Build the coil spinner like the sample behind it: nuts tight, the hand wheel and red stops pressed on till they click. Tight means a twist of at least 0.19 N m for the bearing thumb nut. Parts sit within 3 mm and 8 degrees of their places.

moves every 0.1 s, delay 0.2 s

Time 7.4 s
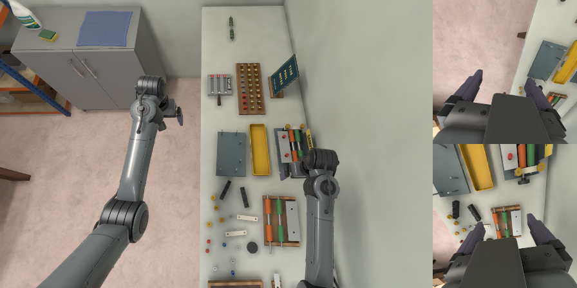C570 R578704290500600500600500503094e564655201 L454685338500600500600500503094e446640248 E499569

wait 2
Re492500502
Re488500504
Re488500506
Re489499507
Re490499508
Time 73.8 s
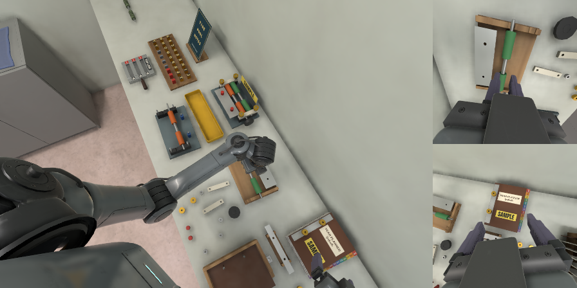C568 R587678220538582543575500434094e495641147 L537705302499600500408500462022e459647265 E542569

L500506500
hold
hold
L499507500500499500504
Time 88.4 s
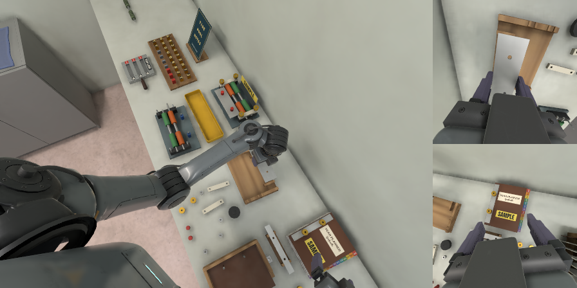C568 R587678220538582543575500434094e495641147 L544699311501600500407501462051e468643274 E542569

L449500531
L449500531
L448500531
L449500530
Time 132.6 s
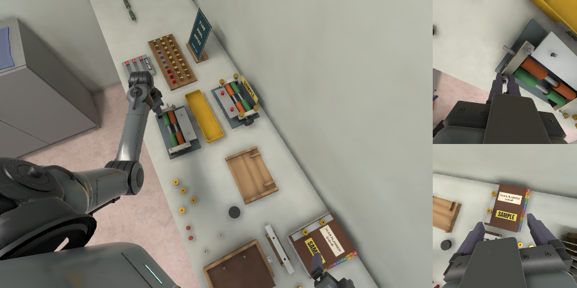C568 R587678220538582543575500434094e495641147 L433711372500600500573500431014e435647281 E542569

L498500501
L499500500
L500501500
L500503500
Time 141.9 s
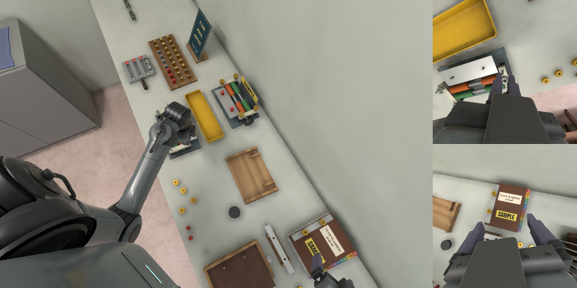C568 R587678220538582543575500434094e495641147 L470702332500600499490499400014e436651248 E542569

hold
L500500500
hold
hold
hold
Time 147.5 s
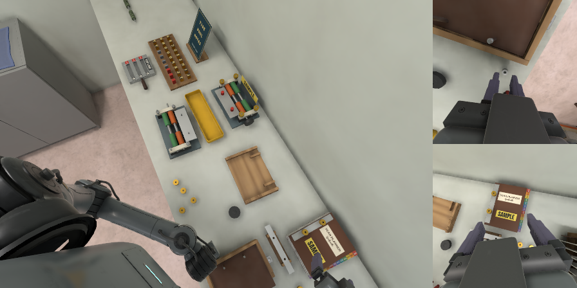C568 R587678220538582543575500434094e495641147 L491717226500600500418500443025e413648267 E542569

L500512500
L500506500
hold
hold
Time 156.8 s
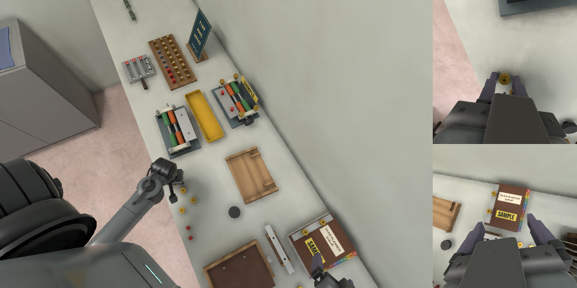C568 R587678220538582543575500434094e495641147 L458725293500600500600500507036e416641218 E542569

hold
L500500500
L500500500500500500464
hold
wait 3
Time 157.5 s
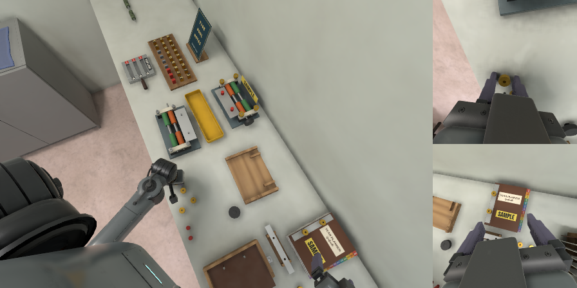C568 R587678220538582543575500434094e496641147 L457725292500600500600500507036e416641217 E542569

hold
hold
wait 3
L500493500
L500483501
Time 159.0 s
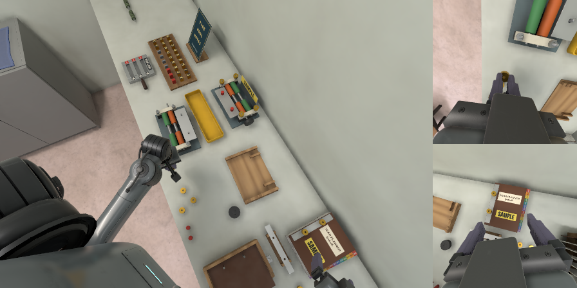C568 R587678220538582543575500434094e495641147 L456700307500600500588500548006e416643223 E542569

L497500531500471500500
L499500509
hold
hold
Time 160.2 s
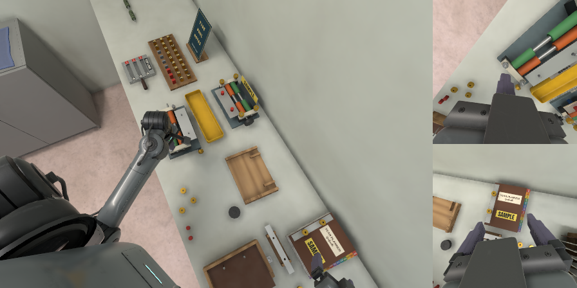C568 R587678220538582543575500434094e495641147 L455699324501600500550500587000e423650241 E542569

L504496501500500500536
L510492502500501500500
L523492504500506500500
L536495505500512500500
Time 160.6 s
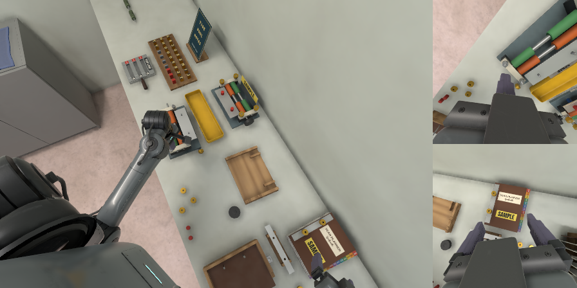C568 R587678220538582543575500434094e495641147 L456698324500600500550500587000e422650242 E542569

L543498506500517500500
L543500506500519500500
L535502505500515500500
L526504504500508500500
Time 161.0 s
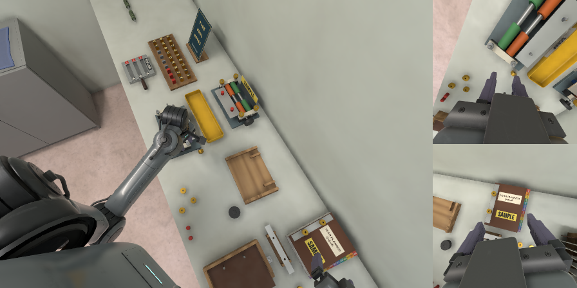C568 R587678220538582543575500434094e495641147 L472696326500600500566500575036e424651250 E542569

L516506502500503500500
L508507501500501499500
hold
hold
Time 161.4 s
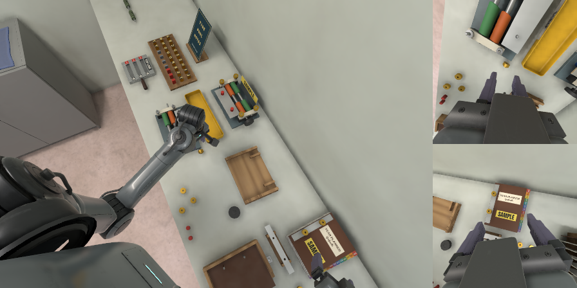C568 R587678220538582543575500434094e495641147 L482698328499600500575500567036e429651256 E542569

hold
hold
hold
L501505500500501500500
L501512500500504500500
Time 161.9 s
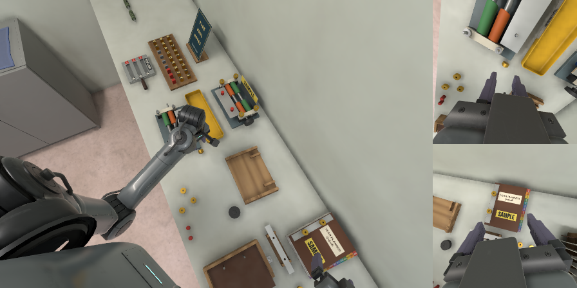C568 R587678220538582543575500434094e495641147 L482699328500600500575500567036e430652256 E542569

L502520499500512500500
L502526498500519501500
L502530499501521501500
L501530500501519500500
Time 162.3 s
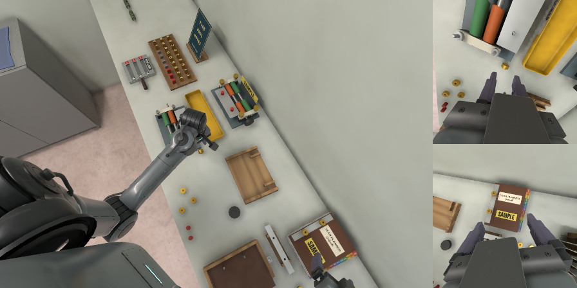C568 R587678220538582543575500434094e495641147 L483706328500600500582500557036e431652254 E542569

L501526500500512499500
L500521500
L500515500
L500510500
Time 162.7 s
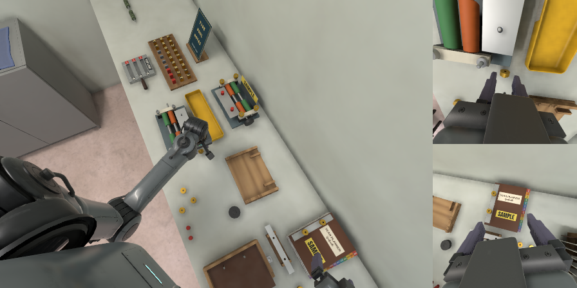C568 R587678220538582543575500434094e495641147 L484718328500600500593500536036e434652253 E542569

L500505500
hold
hold
L500502500
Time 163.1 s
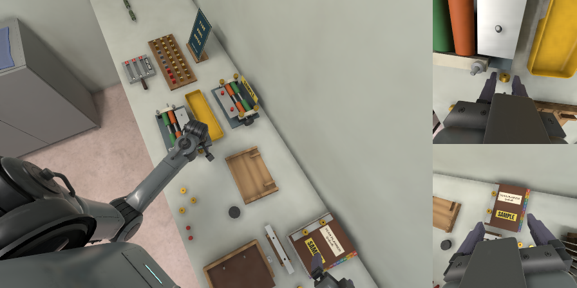C568 R587678220538582543575500434094e495641147 L483722328500600500593500536036e435652252 E542569

L500505500
L500507500
L500506500
hold
L500501500
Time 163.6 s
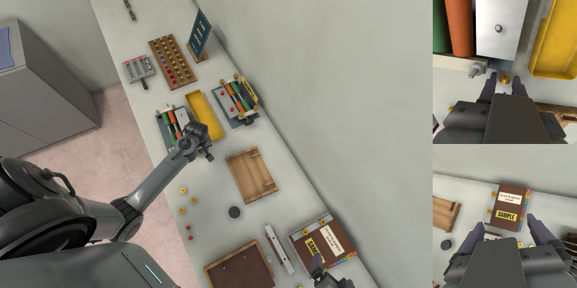C568 R587678220538582543575500434094e495641147 L483724327500600500593500536036e436652252 E542569

hold
hold
L500500500500500501464
hold
hold
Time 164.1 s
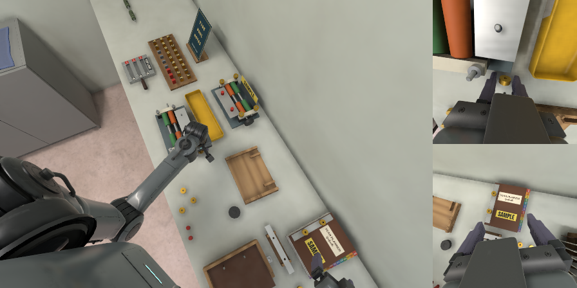C568 R587678220538582543575500434094e495641147 L483725327500600500593500536036e436652252 E542569

hold
hold
hold
hold
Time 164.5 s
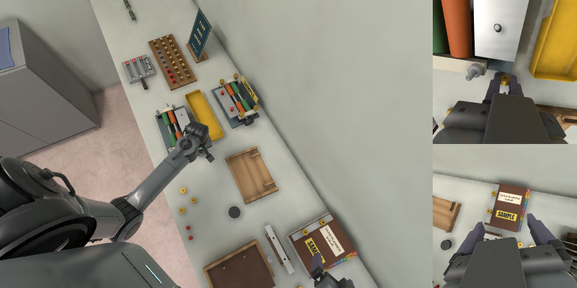C568 R587678220538582543575500434094e495641147 L483725328499600500593501536022e436652253 E542569

hold
L500492500
L500485500500499500500
L500483499500495500500
L500483498500489500500
L501487496500482500500
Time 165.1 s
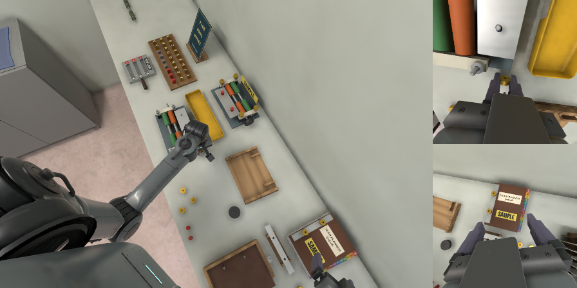C568 R587678220538582543575500434094e495641147 L483721328499600500593500537022e435652253 E542569

L500492495500476500500
L500495493500473500500
L500497492499473500500
L501498492500474500500
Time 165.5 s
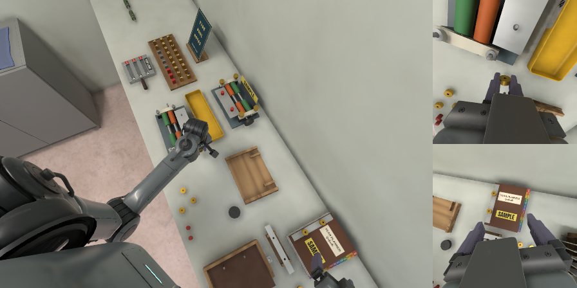C568 R587678220538582543575500434094e495641147 L483716326500600500580500560022e433652252 E542569

L501499493500474500500
L500500493500473500500
L500500492500473500500
L501500491500474500500
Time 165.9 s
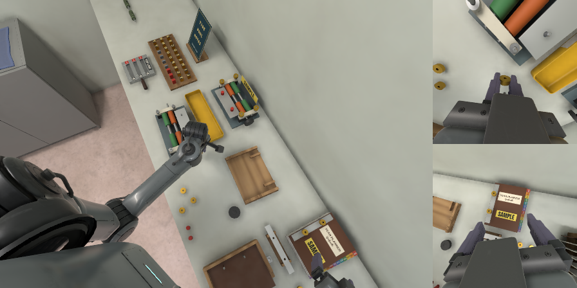C568 R587678220538582543575500434094e495641147 L484715322500600500550500587022e432652251 E542569

L500501492500474500500
L500503493500474500500
L500504493500474500500
L501506493500474500500
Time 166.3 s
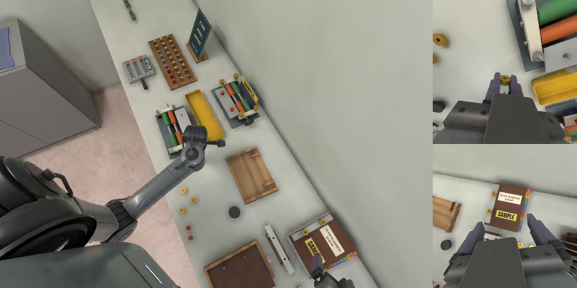C568 R587678220538582543575500434094e495641147 L484715319500600500510500599022e432652251 E542569

L501509495500476501500
L500513498500484501500
L500514499500492500500
L500509499
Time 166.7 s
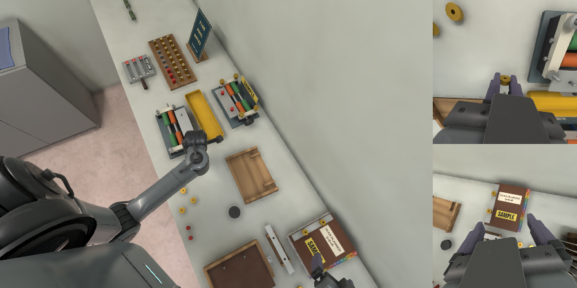C568 R587678220538582543575500434094e495641147 L484718316500600500471500596022e435652249 E542569

hold
L500500501500500500500
hold
hold
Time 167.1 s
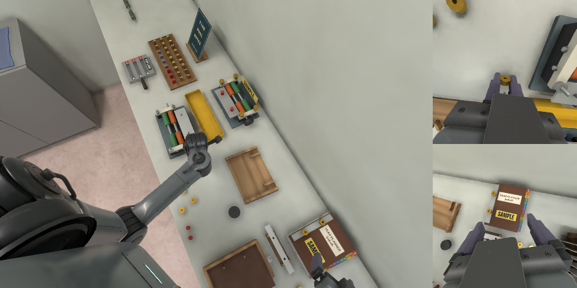C568 R587678220538582543575500434094e495641147 L484722316500600500465500593022e439651246 E542569

hold
L499503500
L500506500
L500506499
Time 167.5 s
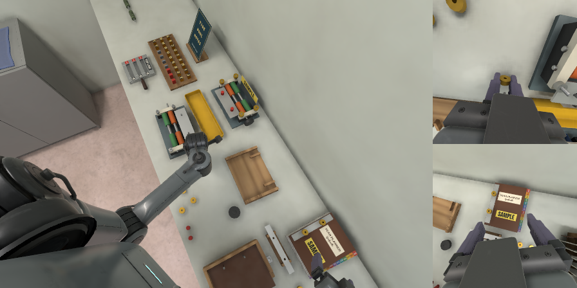C568 R587678220538582543575500434094e495641147 L484722316500600500464500593022e439651247 E542569

L500505500
L500504500
hold
hold
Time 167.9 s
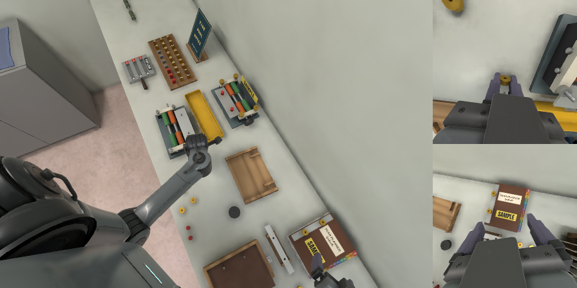C568 R587678220538582543575500434094e495641147 L484724316500600500464500593022e442651245 E542569

hold
L499500500500500500515
hold
hold
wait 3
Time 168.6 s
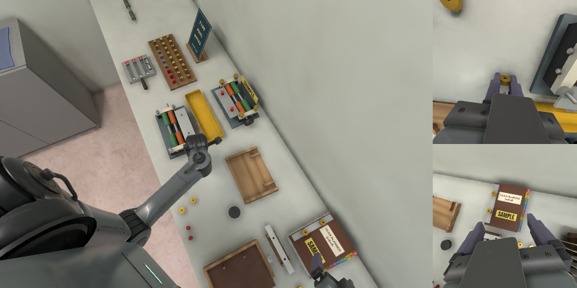C568 R587678220538582543575500434094e495641147 L484725316500600500464500593026e442651245 E542569

hold
hold
L500493500
L500487500
L500486501
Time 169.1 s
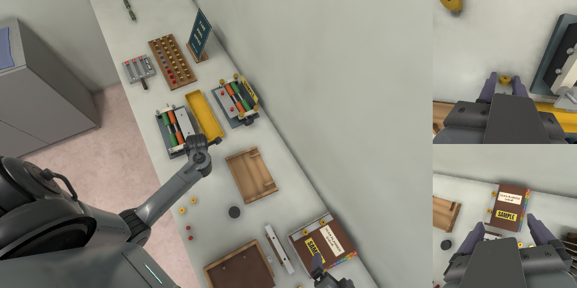C568 R587678220538582543575500434094e495641147 L484724316500600500464500593037e442651245 E542569

L500487500
hold
L500498500
hold
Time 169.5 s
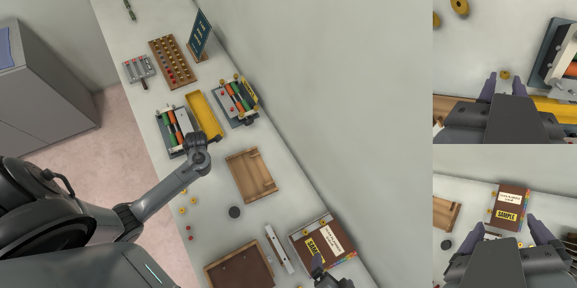C568 R587678220538582543575500434094e495641147 L484718316500600500464500593037e436651248 E542569

hold
L500493500
L500485500500501500500
L499472501500504500500e471499520
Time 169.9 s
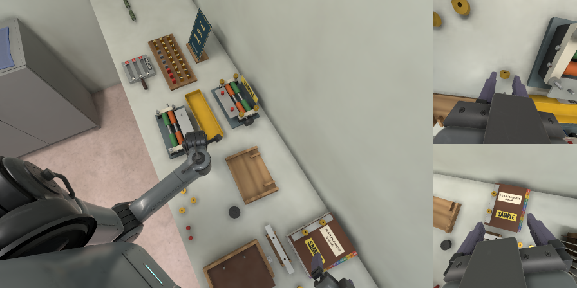C568 R587678220538582543575500434094e495641147 L484718316500600500464500593037e436652249 E542569

L500463501500508500500e464497528
L499462500500510500500e469495529
L499467499499511500500e477495524
L499479499499508500500e487496514
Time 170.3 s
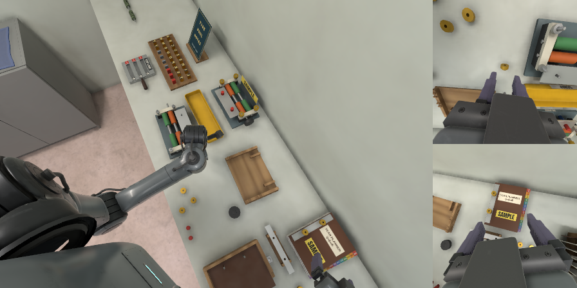C568 R586678220538582543575500434094e495641147 L484705316500600500472499596037e424651258 E542569

L499491499
L499501499500501500500
L499507500
L499507500
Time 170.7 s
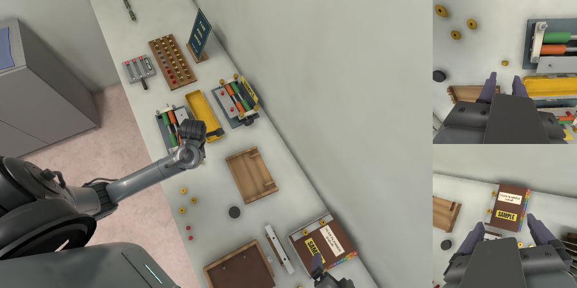C568 R587678220538582543575500434094e495641147 L483697316500600500481500598037e417649265 E542569

hold
L500500500
hold
hold
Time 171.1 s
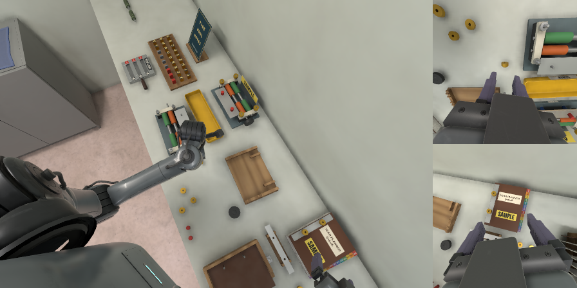C568 R587678220538582543575500434094e495641147 L483699316500600500482500598037e418650263 E542569

hold
L498496499500505501500
L496493499499512503500
L493495498499521505500
L491499498500530507500
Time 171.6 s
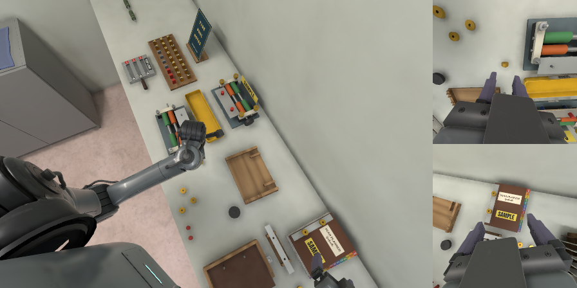C568 R587678220538582543575500434094e495641147 L483699315499600500485500599037e417649264 E542569

L492503498501533509500
L494506500503534509500
L497506502504534508500
L498507502504534508500
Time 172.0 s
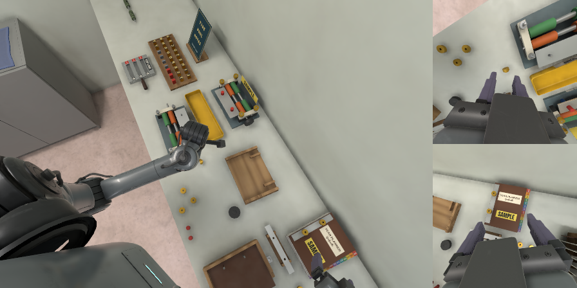C568 R587678220538582543575500434094e495641147 L479698315489599503525500597037e412647269 E542569

L499507503505534507500
L499506504506534506500
L500506503507534505500
L501506503508533504500
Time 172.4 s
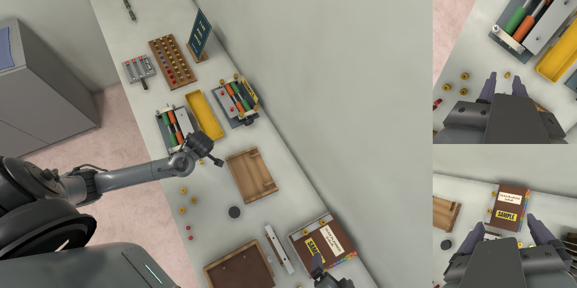C568 R587678220538582543575500434094e495641147 L478701316482597518571501571037e407644274 E542569

L502506503508533502500
L503506503508534501500
L504506502509534501500
L505506503509534500500
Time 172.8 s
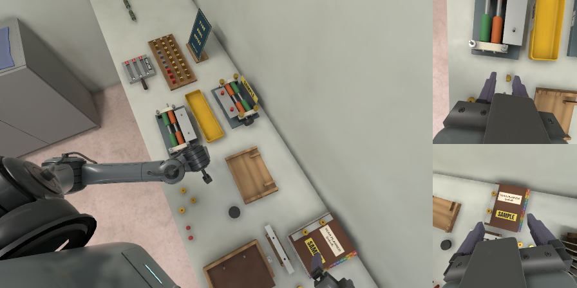C568 R587678220538582543575500434094e495641147 L479704317490592537596500526037e398638282 E542569

L504506502509534498500
L504506499508533497500
L504506499508534496500
L506506499507534495500
